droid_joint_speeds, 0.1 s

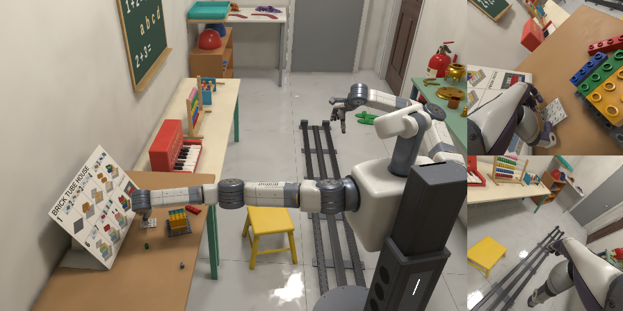R joints 101 22 -74 98 -113 98 -109, 564 -26 234, 0 0 -100, 100 0 0, 96, tips 15 -12 123, 21 106 124, 4 106 125, -13 107 122, -28 104 102. L joints 71 62 86 28 -30 -85 -94, 340 863 22, 2 14 -99, -100 2 -1, 27, tips 16 -18 106, 16 -76 107, 7 -44 75, -10 -40 66, -22 -39 60. Torso joints 499. Base. Camera -811 693 1076, 82 -14 -56, -18 -98 -2

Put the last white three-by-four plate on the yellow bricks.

[0.00, 0.01, 0.00, 0.00, 0.00, 0.00, 0.00, 0.00, 0.000, 0.000, 0.000, 0.000, 0.000, 0.000, 0.000, 0.000, 0.000, 0.000, 0.000, 0.000, 0.000, 0.000, 0.000, -0.13, 0.03, 0.11, -0.08, 0.03, 0.08, -0.02, 0.72, 0.000, 0.000, 0.000, 0.000, 0.000, 0.000, 0.000, 0.000, 0.000, 0.000, 0.000, 0.000, 0.000, 0.000, 0.000, 0.000, 0.000, 0.000, 0.00]
